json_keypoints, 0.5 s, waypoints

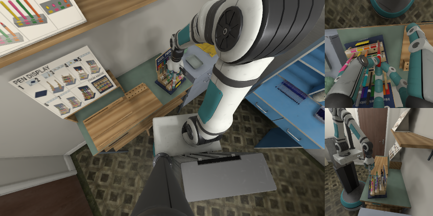R 473 49 1082, 0 1 -100, 44 90 1, 6, tips 0 -11 146, 89 -29 145, 7 9 146, -6 8 147, -89 -29 145. Base. Camera -4 180 1706, 36 -4 -93, -11 -99 0
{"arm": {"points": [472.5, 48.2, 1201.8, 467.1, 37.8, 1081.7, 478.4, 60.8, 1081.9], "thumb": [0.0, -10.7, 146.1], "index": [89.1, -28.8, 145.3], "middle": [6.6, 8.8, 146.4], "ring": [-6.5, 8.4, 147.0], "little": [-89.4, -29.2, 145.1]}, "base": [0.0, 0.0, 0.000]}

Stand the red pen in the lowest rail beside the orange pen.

{"arm": {"points": [514.5, 49.0, 1188.3, 508.8, 40.2, 1068.4, 520.6, 56.3, 1068.3], "thumb": [0.0, -4.0, 142.3], "index": [88.8, -28.6, 145.5], "middle": [3.0, 4.0, 142.7], "ring": [-2.5, 3.1, 143.1], "little": [-89.3, -29.2, 145.2]}, "base": [0.0, 0.1, 0.000]}
